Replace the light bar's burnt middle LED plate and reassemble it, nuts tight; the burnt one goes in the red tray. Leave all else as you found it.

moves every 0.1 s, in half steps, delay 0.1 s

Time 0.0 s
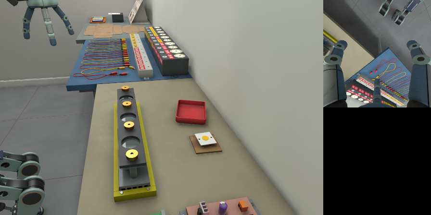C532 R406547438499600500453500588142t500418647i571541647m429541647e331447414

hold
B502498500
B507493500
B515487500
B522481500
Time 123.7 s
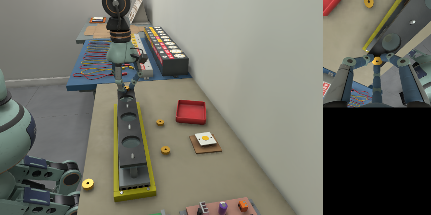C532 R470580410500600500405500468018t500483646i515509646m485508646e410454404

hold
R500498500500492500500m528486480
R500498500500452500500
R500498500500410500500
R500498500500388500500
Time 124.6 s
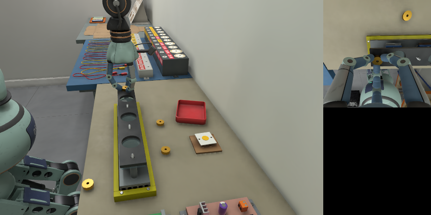C532 R470580410500600500485500401017t500484646i514509646m485507646e410454404

Ri472482478m529487480
R500498500500496500500
hold
hold
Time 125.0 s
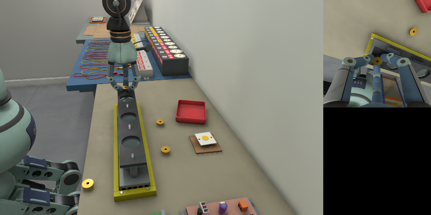C532 R470580410500600500506500400017t500484646i515509646m485508646e410454404

hold
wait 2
R502496499i472481478m529488480
hold
hold
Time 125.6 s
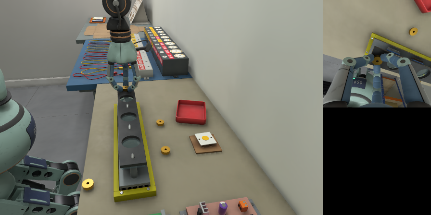C532 R470580409500600500505500400017t500484646i515508646m486508646e410454404

R500496500500456500500t500520489i474483481m527489483
R500496500500410500500t500518490i476485483m525490485
R502496499500394500500t500517491i477485484m523491486
R503498501498392501500t500516492i478486485m523491487
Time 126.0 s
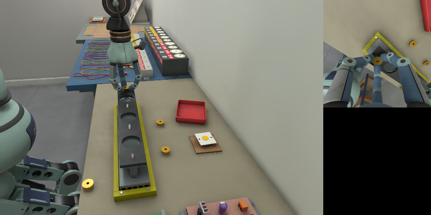C532 R470580409500600500547500412018t500484646i515508646m486509646e410454404

R501498502497392499500m522491487
R501496502500390500500t500515492i479487486m522492488
R501498502500392500500m521492488
R501498502500392500500t500515493i480487486
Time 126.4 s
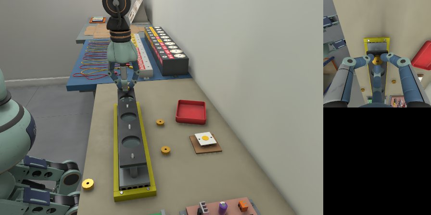C532 R470580409500600500599500484018t500483646i515508646m485509646e410454404

R501496502500394500500
R501498502498390501500i480487487
R501498502497392499500
R499498503499392498500
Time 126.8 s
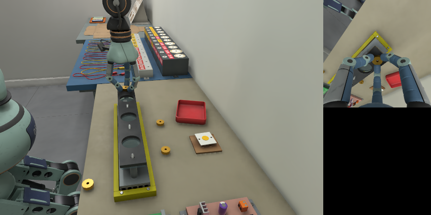C532 R470580409500600499580500561018t500483646i515508646m486509646e410454404

R499498503500392500500
R499498503498394501500
R499498503498390501500
R498498501500390500500
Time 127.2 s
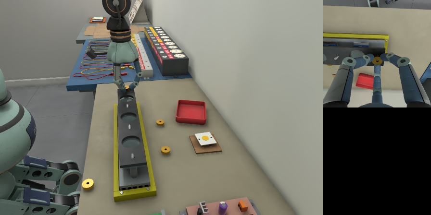C532 R470580409500600500511500599018t500483646i515508646m486509646e410454404

R498498501500390500500
R498498501500390500500t500515492i480488487m520493489
R498498501498390501500
R498498501497390499500t500511495i484491491m515494492
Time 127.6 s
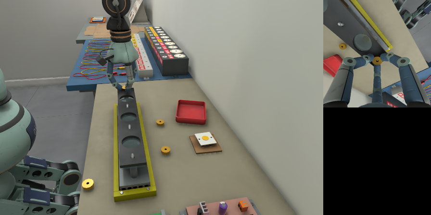C532 R470580409500600500434500576018t500483646i516508646m486509646e410454404

R498498501500390500500t500504499i494497498m505498498
R497498499500398500500t500499500i501500500m499500500
R499498498500438500500t500497500i503501500m497502500
Rt500495500i504502500m497503500
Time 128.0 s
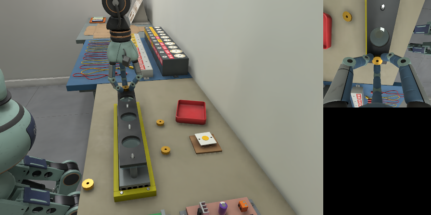C532 R470579409500600501402500518023t500481647i517509647m483509647e409454404

R500500500500496500500t500494500i505503500m495504500
Rt500496500
Ri502502500m497501500
Rm499500500
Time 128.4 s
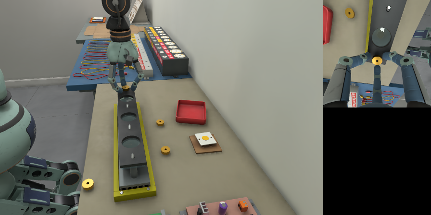C532 R470579409500600501401500516033t500476647i521512647m479513647e409454404

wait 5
R500502500500550500500
R500502500500600500500
R500500500500616500500
R500500500501616502500
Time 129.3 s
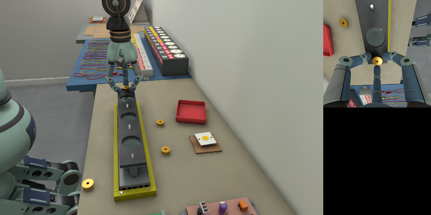C532 R470580409500600500419500559033t500476647i521512647m479512647e409454404

R500500500501620502500
R500500500500618500500
R500500500502618499500
R500500500502620499500
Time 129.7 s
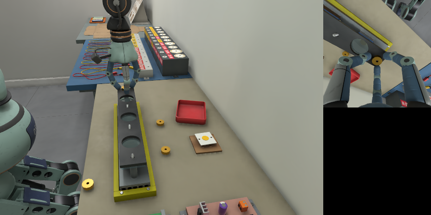C532 R470580409500600500496500600033t500476647i521512647m479512647e410454404

R500500500500616500500
R500500500500616500500
R500500500503620501500
R500500500503618501500
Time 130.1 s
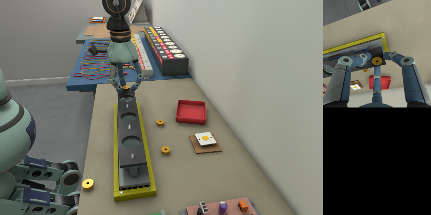C532 R470580409500600500575500566033t500476647i521512647m479512647e410454404

R500500500502616499500
R500500500500618500500
R500500500500620500500
R500500500502618499500
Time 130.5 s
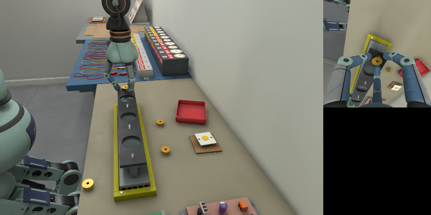C532 R470580409500600500598500483033t500476647i521512647m479512647e410454404

R500500500502618499500
R500500500502620499500
R500502500502616499500
R500500500501618502500
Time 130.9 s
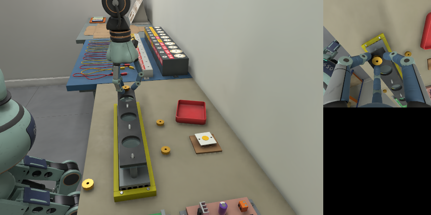C532 R470580409501600500548500413033t500476647i521512647m479512647e409454404

R500500500501618502500
R500500500502618499500
R498500501502618499500
R500500500500618500500t500505500i495497500m504497500
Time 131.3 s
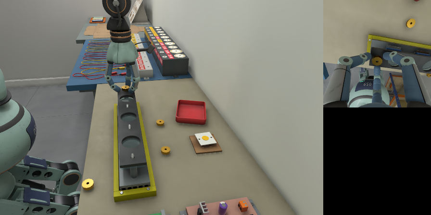C532 R470580409500600500462500407033t500476647i521512647m479512647e410454404

R500500500500618500500
R501500502500608500500t500505500i495497500m504497500
R500500500500568500500t500505500i495497500m505498500
R500500500500516500500t500505500i495497500m505498500
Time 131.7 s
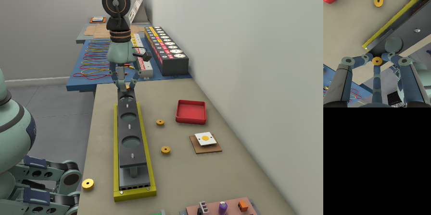C532 R470580410500600500407500464024t500480647i517510647m482510647e410454404

R500500500500454500500t500500499i499500500m505498500
R498502501500406500500t500504498i494497497m505497498
R500502500500384500500t500510495i487492492m512494493
R500500500498382501500t500516493i480487488m518491489
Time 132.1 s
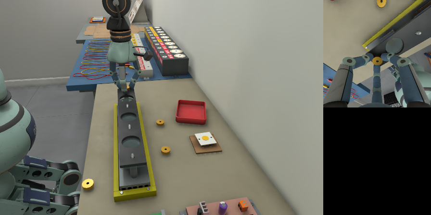C532 R470580410500600500429500429020t500481647i516510647m484507647e410454404

R500500500498382501500t500516492i480487487m519492488
R500500500500380500500t500515493i481486488m519493489
R502500499500382500500
R502498499500380500500
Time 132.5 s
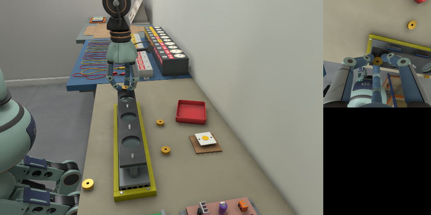C532 R470580410500600500512500401018t500484646i515510647m485506646e410454404

R502498499500382500500
R502500499499382498500
R501500502499380498500i482485488m520494489
R501498502498384501500
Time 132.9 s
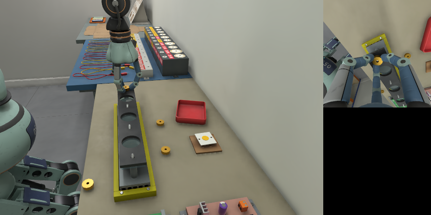C532 R470580409500600500584500446018t500483646i515510647m485506646e409454404

R503498501498380501500
R501500502500382500500
R501500502500380500500
R501500502497382499500i482485488m520495489
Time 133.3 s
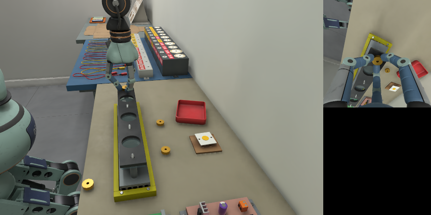C532 R470580409500600501594500533018t500483646i515509647m485507646e410454404

R499500503497384499500
R499498503500380500500
R499500503500380500500
R499500503498382501500
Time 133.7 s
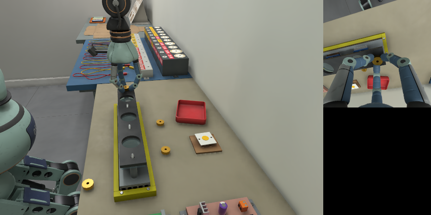C532 R470580409500600500545500589018t500483646i515509647m485507646e410454404

R499498503498382501500
R498500501500382500500
R496500502500382500500
R496498502499382498500t500511495i486489492m514495493
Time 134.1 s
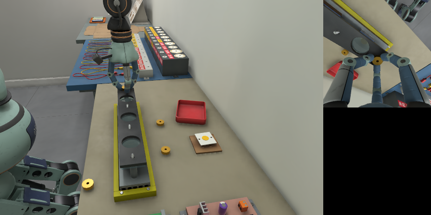C532 R470580409500600500448500585018t500483646i516509647m486508646e410454404

R498500501499384498500t500504499i495496498m505499498
R497500499498392501500t500499500i501501500m499501500
R497500499498432501500t500497500i503501500m497502500
R498500501500474500500t500495500i505502500m496503500
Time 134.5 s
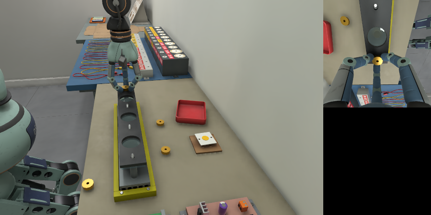C532 R470580410500600500402500521021t500481647i517510647m484508646e410454404

R500500500t500494500i506503500m495504500
Ri503502500
hold
hold
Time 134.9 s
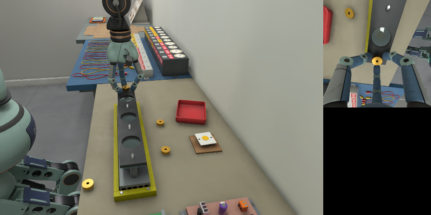C532 R470580410500600500401500516032t500476647i522512647m479511646e410454404

R500500500500550500500
R500500500500600500500
R500500500502616499500
R500500500502618499500
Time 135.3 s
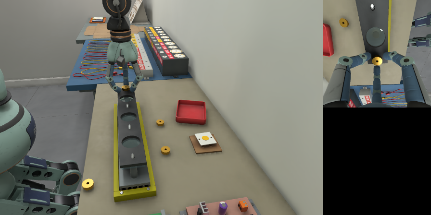C532 R470580410500600500420500560034t500475647i522512647m478512646e410454404

R500500500503616501500
R500500500503618501500
R500500500501620502500
R500500500500618500500
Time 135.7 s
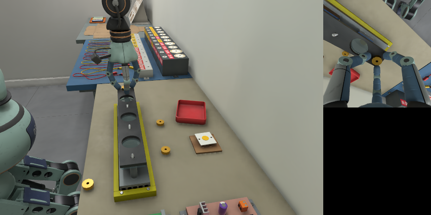C532 R470580409500600501496499600034t500475647i522512647m478512646e410454404

R500500500500616500500
R500500500502618499500
R500500500502620499500
R500500500503618501500
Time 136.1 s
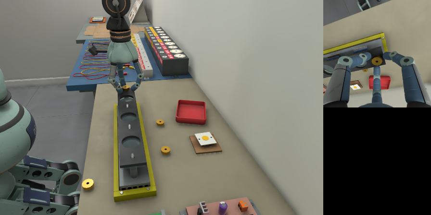C532 R470580410501600500575499566034t500475647i522512647m478512646e409454404

R500500500503618501500
R500500500500618500500
R500500500500620500500
R500500500502620499500
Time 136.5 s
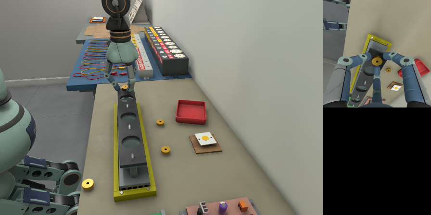C532 R470580410500600500599500483034t500475647i522512647m478512646e409454404

R500500500502618499500
R500498500503620501500
R502500499503618501500
R502500499500620500500
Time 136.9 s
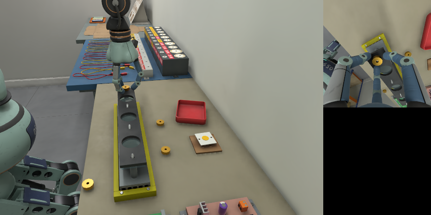C532 R470580410500600500549500413034t500475647i522512647m478512646e410454404

R500500500500618500500
R498500501500620500500
R499500498502618499500
R500500500502618499500t500506500i495497500m504498501
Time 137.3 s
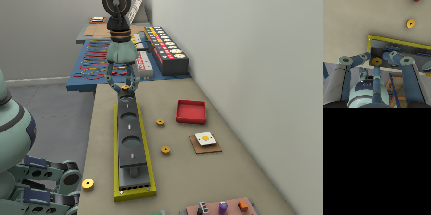C532 R470580409500600500473500404034t500475647i522512647m478512646e410454404

R500500500501618502500
R500500500501608502500t500506500i495497500m505498500
R500500500500570500500t500506500i494497500m506497500
R500500500499518498500t500501499i494497499m506497499
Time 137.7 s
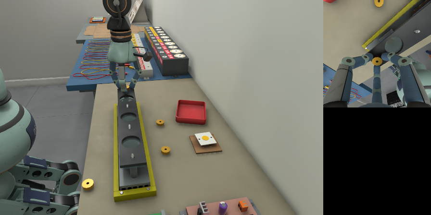C532 R470580409499600500409500458024t500480647i517510647m482510647e410454404

R500500500500454500500t500502499i498499499m502499499
R500500500500406500500t500507496i491495495m508495495
R500500500500386500500t500514494i485491491m515492491
R498500501498382501500t500517492i480488488m520490488
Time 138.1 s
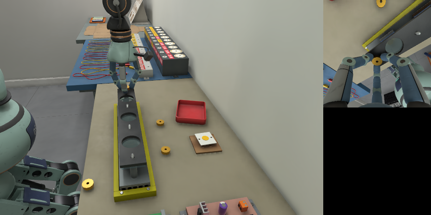C532 R470580409500600500430500429020t500482647i515509647m484508647e410454404

R500500500497382499500
R500498500500382500500
R499498498500384500500i481490489
R499500498500384500500m519489489
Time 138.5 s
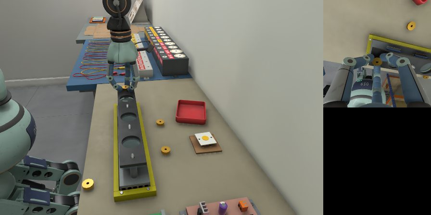C532 R470580410500600500512500401018t500483646i515507646m484509646e410454404

R499498498498382501500
R499498498498380501500
R500498500500380500500
R500498500500382500500
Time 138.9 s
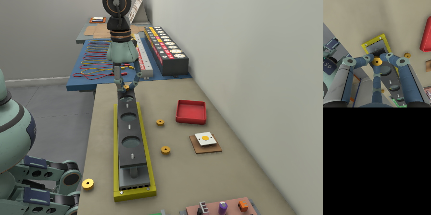C532 R470580410500600500585500447018t500483646i515507646m484509646e410454404

R502498499499384498500
R502498499499380498500
R502498499498380501500
R502498499498382501500
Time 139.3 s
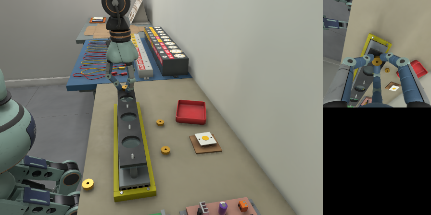C532 R470580409500600500595500532018t500483646i515507646m484508646e410454404

R502498499499380498500
R502498499499382498500
R503498501498380501500
R503498501498382501500
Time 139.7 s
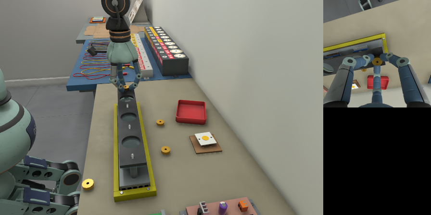C532 R470580409500600500535500594018t500483646i515507646m484509646e410454404

R503498501500380500500
R501498502499382498500i480491489
R501498502499382498500
R501498502500382500500t500512495i485493492m514492492
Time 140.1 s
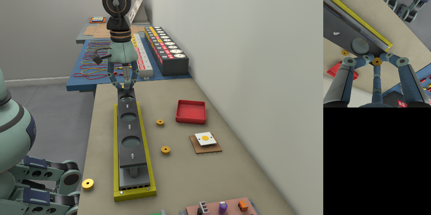C532 R470580409500600500448500586018t500483646i515507646m484509646e410454404

R501498502500382500500t500504499i495497498m505497498
R501498502500390500500t500499500i501500500m499501500
R501500502499432498500t500497500i503501500m497502500
Rt500495499i504502499m496503499
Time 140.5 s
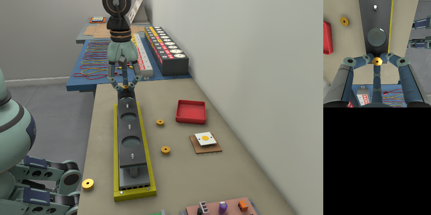C532 R470579409500600500402500521022t500481647i517508647m483509647e410454404

R498500501500496500500t500494499i506504499m495503499
Rm497502501
Rt500498500i502503500m498501501
hold
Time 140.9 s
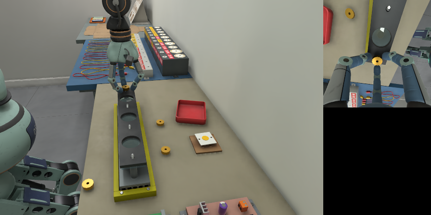C532 R470579409500600500401500516033t500475646i522512646m479512646e409454404

R500500500500504500500
R500500500500516500500
R498500501500532500500
R498500501501562502500
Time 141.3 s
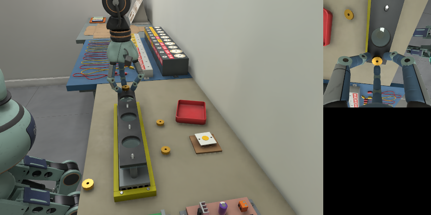C532 R470579409500600500403500524034t500475646i522513646m478512647e409454404

R500500500501592502500
R502500499500604500500
R500500500500608500500
R498500501502608499500
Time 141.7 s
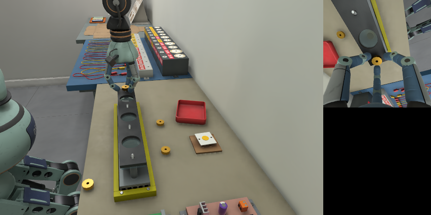C532 R470579409500600500440500580034t500475646i522513646m478512647e410454404

R500500500502606499500
R500500500500606500500
R500500500501606502500
R500500500503606501500
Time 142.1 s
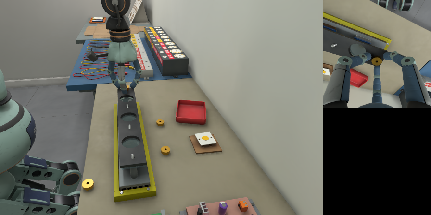C532 R470579409500600500516500599034t500475646i522513646m478512647e409454404

R502500499502608499500
R500500500500606500500
R500500500500606500500
R500500500502608499500
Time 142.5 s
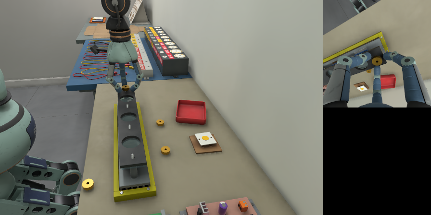C532 R470579409500600500577499564034t500475646i522513646m478512647e409454404

R500500500503608501500
R500500500503606501500
R500500500500606500500
R500500500500606500500
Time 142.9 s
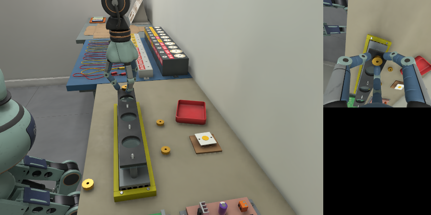C532 R470580409500600500598500478034t500475646i522513646m478512647e409454404

R500500500502606499500
R500500500502608499500
R500500500500610500500
R500500500501608502500
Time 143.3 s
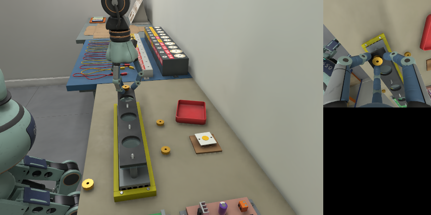C532 R470579409501600500552499414034t500475646i522513646m478512647e409454404

R500500500502608499500
R500500500502606499500
R500500500500606500500
R500500500500608500500
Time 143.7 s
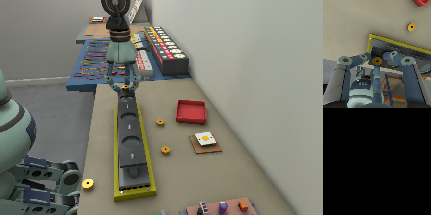C532 R470579409500600500474500404034t500475646i522513646m478512647e409454404

R500500500502606499500t500504501i497498501m505497500
R500500500502606499500
R500500500501598502500t500505500i496497500
R500500500501564502500t500506500i495497500m505497500
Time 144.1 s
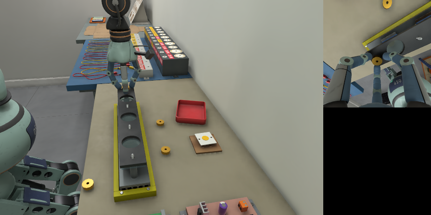C532 R470579409500600500412500452027t500479647i519511647m482510647e410454404

R500500500500514500500t500506500i495497500m505497500
R498500501499458498500t500501500i495497500m502499500
R498500501500412500500t500504498i496497498m504498498
R500500500498392501500t500508496i491494495m509495495
